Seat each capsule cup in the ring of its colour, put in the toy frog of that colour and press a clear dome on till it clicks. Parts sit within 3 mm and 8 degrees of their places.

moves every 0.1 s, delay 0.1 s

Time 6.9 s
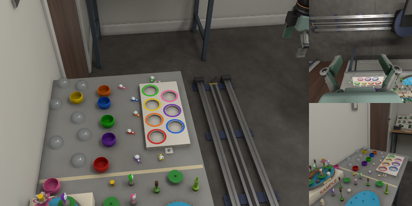C546 R613666471500600500512500401096e616614447

hold
B500498503
B500491512
B500482525
B499472539
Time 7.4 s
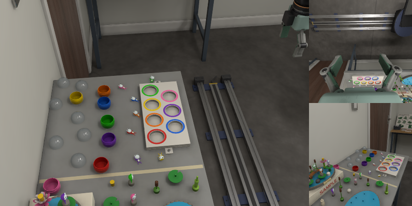C546 R609666472500600500514500401096e614614447

B498464550
B497457560
B494451568
B491446574
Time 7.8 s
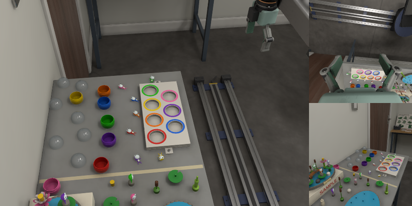C546 R581666480500600500529500404096e592614455

B488443578
B484442580
B481443580
B479446578
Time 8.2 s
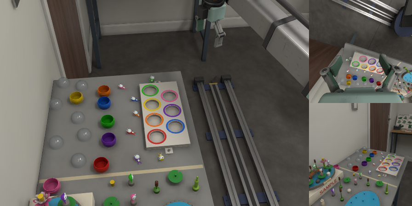C546 R542666484500600500550500413096e558614463

B477452573
B477458566
B478465558
B481472548
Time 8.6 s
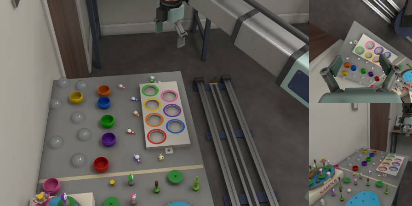C546 R510666482500600500566500425096e529614463

B485480536
B490487523
B495494511
hold
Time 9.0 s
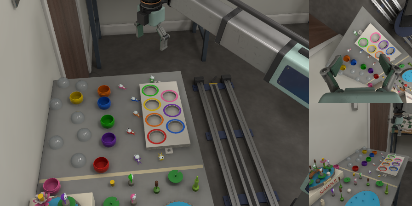C546 R498666478500600500573500432096e516614461

hold
hold
hold
hold
R488506497
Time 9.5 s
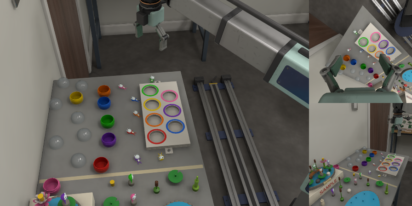C546 R498666478500600500573500432096e516614461

R473513494500500500466
R454522490
R441528487
R434532485500501500500
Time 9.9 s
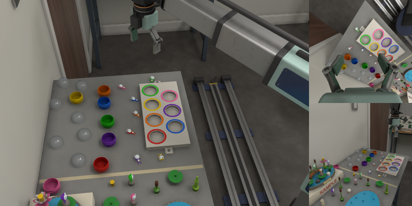C546 R491670476500600500573500432082e510616460

R430534483
R429535483
R429534483
R429534483
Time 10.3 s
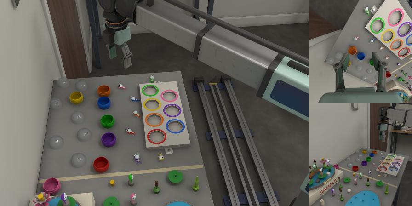C546 R469681471500600500572500431062e489626457

R430534484
R431535484
R435536485500501501500
R448537488
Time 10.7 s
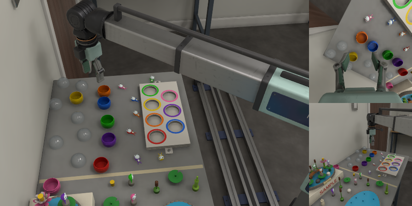C546 R445692466500600500572500431062e467636453

R463535491
R480529495
R491520497
R498511500500500500500
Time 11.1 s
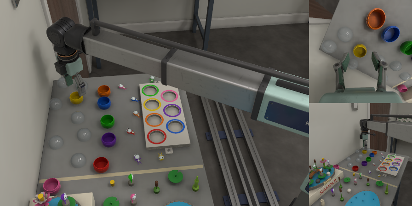C546 R431704462500600500572500430062e453646450

R500505500
hold
hold
hold
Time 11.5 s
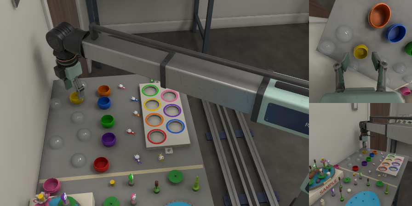C546 R430706462500600500572500430062e452649450

R500506500
R501512500
R501516500
R500514500
R500509500
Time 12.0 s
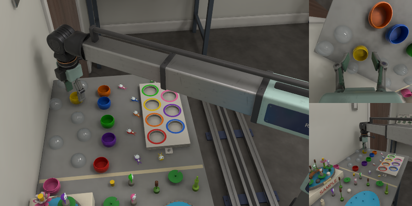C546 R430709462500600500572500430062e452651450

hold
R500502500
R500501500500500500468
hold
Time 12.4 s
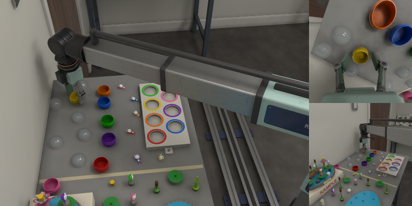C546 R430712462500600500572500430062e452653450

hold
hold
R500500500
hold
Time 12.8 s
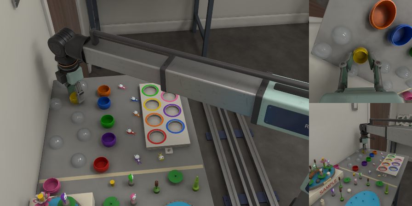C546 R430712462500600500572500430042e452653450

hold
hold
R503488500500500500506
R509476499
R527470496
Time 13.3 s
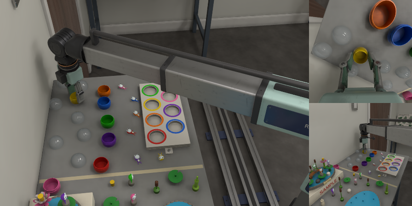C546 R430711462500600500572500430041e452653450

R546473494
R562484491
R571494490
R575501489
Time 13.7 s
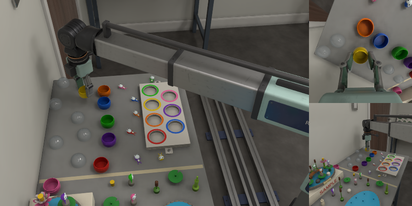C546 R443702461500600500572500430042e464645448

R576503489
R576503489
R576503489
R576504490
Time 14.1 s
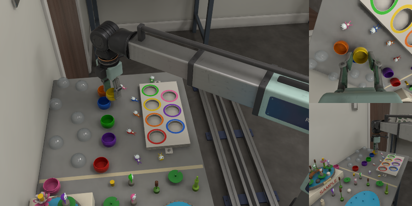C546 R467703457500600500572500430042e489645444

R573505490
R562508491
R548510493
R529513496
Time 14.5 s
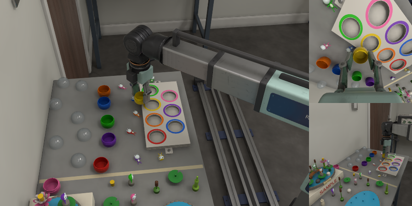C546 R491704454500600500572500430042e512646439

R514514498
R504513499
R500510500
hold
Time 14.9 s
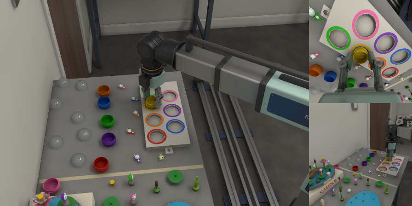C546 R499709453500600500572500430042e519650438

hold
hold
hold
R500500500500500500513
hold
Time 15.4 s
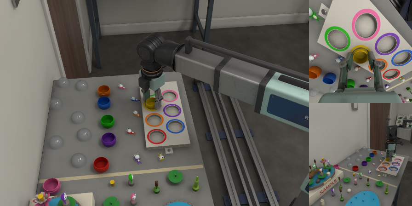C546 R499710453500600500572500430042e519651438

hold
hold
R497495496
R492485490
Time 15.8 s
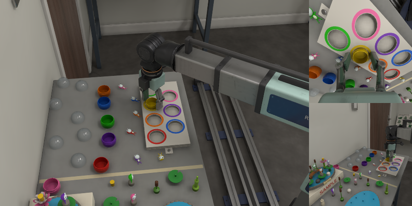C546 R499710453500600500572500430056e519651438

R480479478500500500507
R467482463
R455490451
R448496443
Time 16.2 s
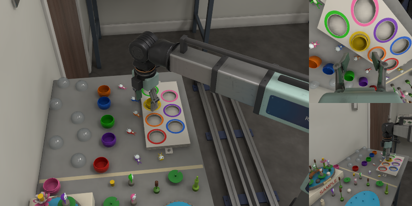C546 R492704445500600500572500430062e514647433

R446499440
R446501439
R450501444
R457501452
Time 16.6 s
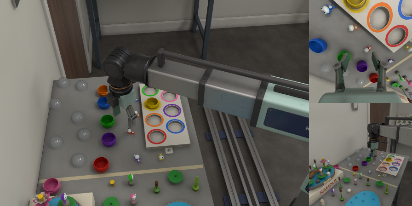C546 R474704425500600501572500430062e499646417

R470503466
R483507481
R493508493
R498506498
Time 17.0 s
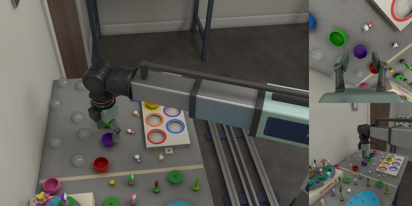C546 R464705415500600501572500430062e488647406

hold
hold
hold
R500506500
R500512500
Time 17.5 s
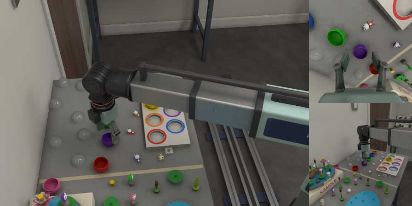C546 R464706414500600500572500430063e487648406

R500516500
R500515500
hold
R500504500
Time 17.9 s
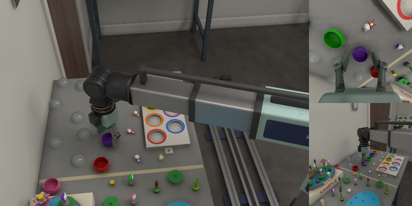C546 R464711414500600500572500430062e487652406

hold
R500500500500500500475
hold
R500500500
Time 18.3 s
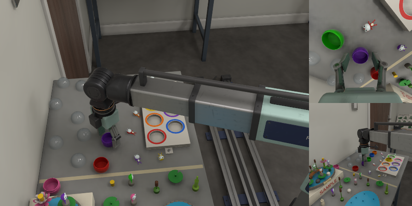C546 R464712414500600500572500430061e487653406

hold
hold
hold
R504488503500500500493
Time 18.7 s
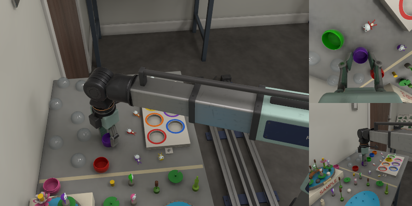C546 R464712414500600500572500430043e487653406

R512477507500500500504
R529473517
R546479527
R560489536
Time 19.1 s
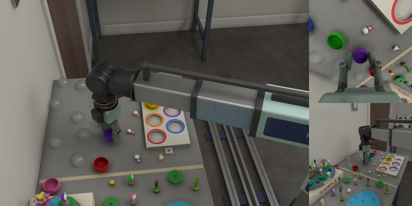C546 R468706416500600500572500430043e491648408

R566494540
R569498541
R569500541
R569501541
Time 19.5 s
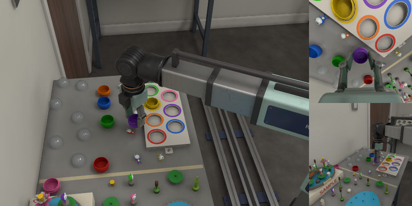C546 R488703429500600500572500430043e510645417

R566502539
R556507533
R543512526
R525515516
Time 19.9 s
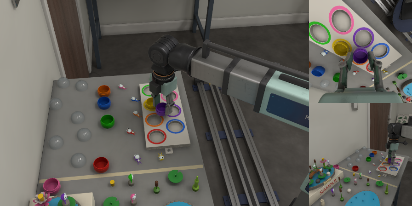C546 R510704442500600500572500430043e530646427

R512515508
R503513502
R500510500
hold
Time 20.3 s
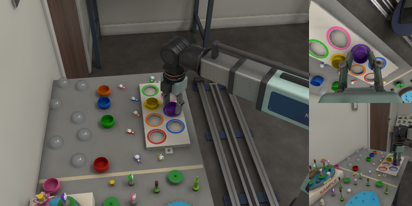C546 R516709446500600500572500430043e536650430

hold
hold
hold
R500500500500500500513
hold
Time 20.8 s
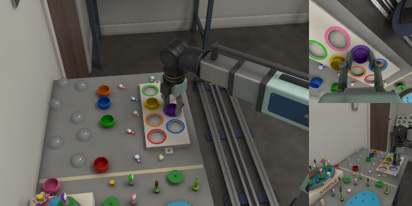C546 R516710446500600500572500430043e535651430

hold
hold
R499494499
R496482499
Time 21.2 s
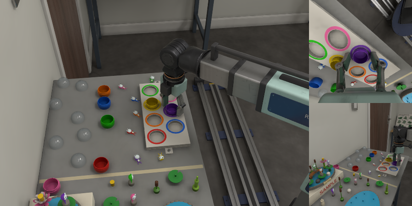C546 R516710446500600500572500430056e535651430

R484474496
R465473493
R447482489500500500506
R434492487
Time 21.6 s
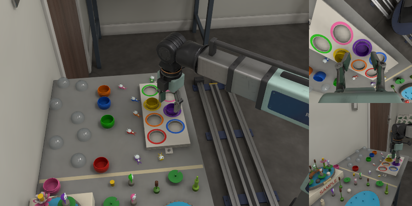C546 R512703445500600500572500430056e532645430

R429500485
R427505484
R427506484
R427506484
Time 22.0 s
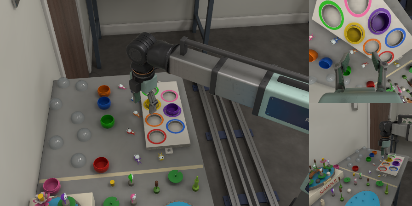C546 R489702440501600500572500430062e511644427

R433506485
R443505487
R460506491
R478508496
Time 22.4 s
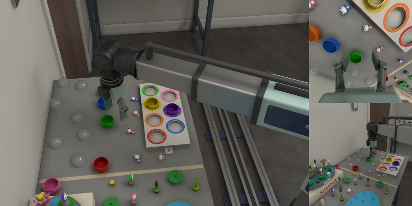C546 R467704435501600500572500430062e489646424

R491509498
hold
hold
hold
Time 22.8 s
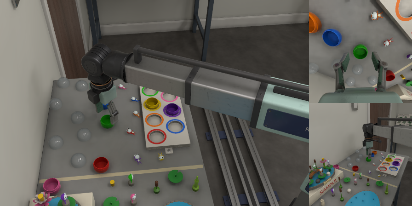C546 R461706434500600500572500430062e484648423

hold
R500506500
R499512500
R499515500
R499514500
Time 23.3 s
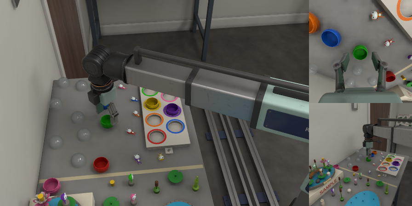C546 R461708434500600500572500430062e484650423

R500510500
hold
hold
R500500500500500500475
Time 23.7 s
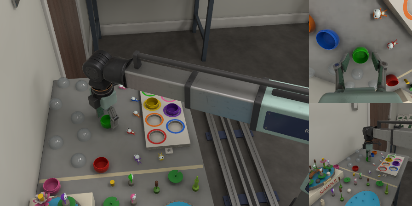C546 R461712434500600500572500430062e483653423

hold
hold
hold
hold
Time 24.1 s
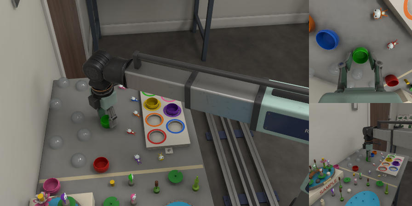C546 R461712434500600500572500430045e483653423

hold
R500500500500500500493
R500500500500500500504
hold
hold
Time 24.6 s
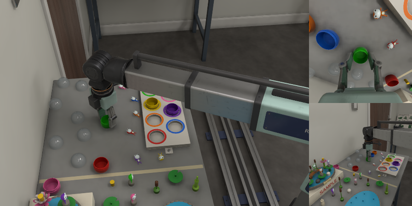C546 R461712434500600500572500430043e484653423

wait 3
R503490503
R508480508
R520475521
R532478533
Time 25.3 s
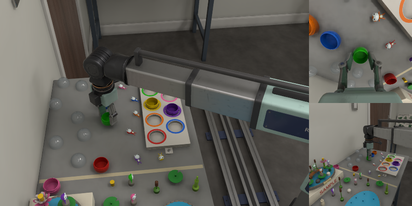C546 R462708435500600500572500430043e484651424

R542485543
R548490549
R550494551
R550496551
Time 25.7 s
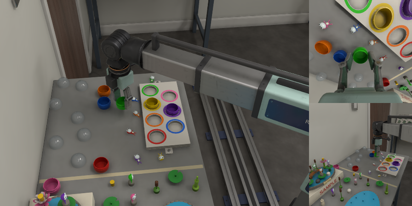C546 R476703449500600500572500430043e495645434

R549498550
R546501548
R537509539
R527516528
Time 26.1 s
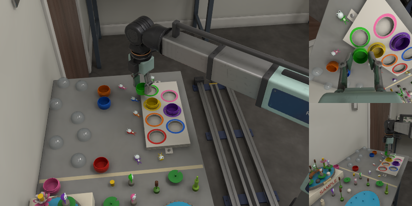C546 R492702465500600500572500430043e510645448

R515519515
R507517507
R502513502
R500510500
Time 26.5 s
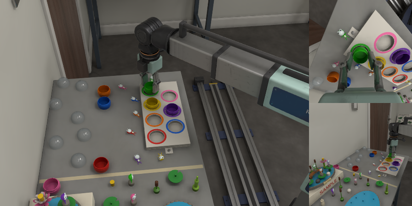C546 R497708471500600500572500431043e516649455

R500506500
hold
R500501500
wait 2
R500500500500500500513
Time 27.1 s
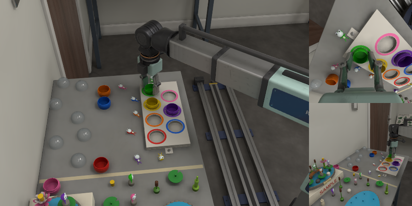C546 R497710471500600500572500430043e516651455

hold
hold
hold
R499493500
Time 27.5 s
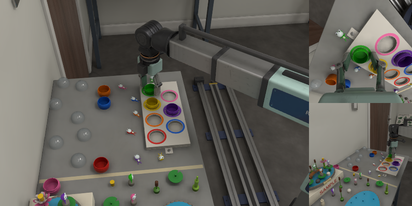C546 R497710471500600500572500430056e516651455

R496480500
R485471500500498500500
R468469500500496500500
R449478500500494500506
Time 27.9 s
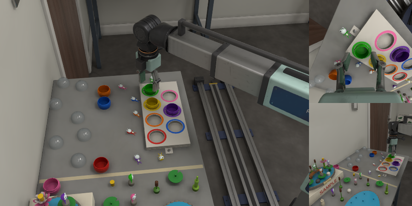C546 R495704471500600500573500431056e514647455

R435491500500492500500
R428503500500492500500
R425509500500491500500
R431510500500492500500
